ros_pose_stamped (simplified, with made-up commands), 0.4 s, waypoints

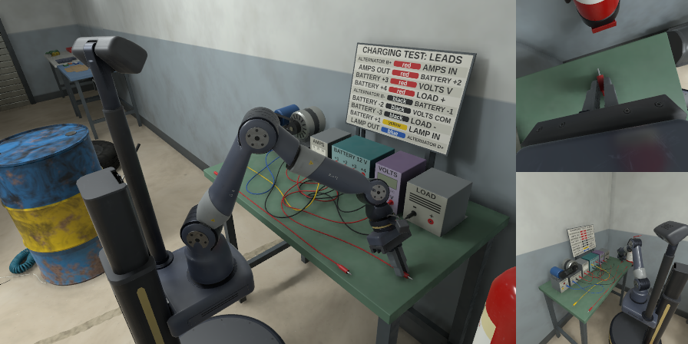R 423 -431 16, 0 -50 -87, -100 -1 1, 11. Base. Camera -215 -815 723, 45 75 -48, 82 -56 -10
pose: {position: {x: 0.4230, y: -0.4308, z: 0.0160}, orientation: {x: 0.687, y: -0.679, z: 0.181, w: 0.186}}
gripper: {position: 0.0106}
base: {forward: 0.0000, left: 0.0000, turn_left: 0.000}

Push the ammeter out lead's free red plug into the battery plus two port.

pose: {position: {x: 0.4278, y: -0.4135, z: 0.0780}, orientation: {x: 0.737, y: -0.625, z: 0.194, w: 0.172}}
gripper: {position: 0.0000}
